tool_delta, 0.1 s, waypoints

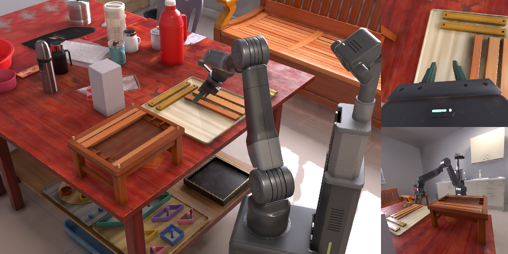R 21 1083 1775, -52 82 24, 44 1 90, 41. Base. Camera 1201, -1 57 82, 100 1 0

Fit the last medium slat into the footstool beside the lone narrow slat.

R485574523486500518500 B500500500
